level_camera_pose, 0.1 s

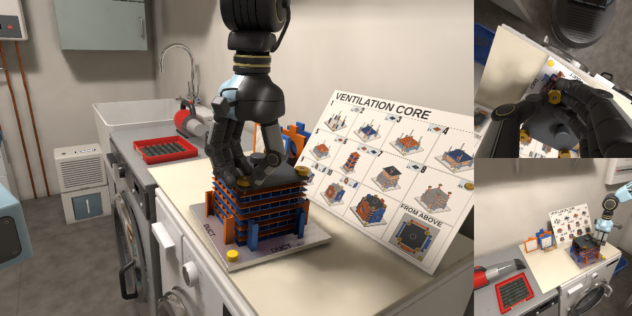R 24 226 512, 0 100 0, -84 -1 54, 21, tips 0 -20 175, 30 13 176, 0 24 179, -30 13 176. Base. Camera 402, 1 36 93, 100 -3 0
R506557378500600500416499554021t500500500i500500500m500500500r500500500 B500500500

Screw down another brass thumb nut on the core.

R506557378500600500447500585006t500508497m500488497
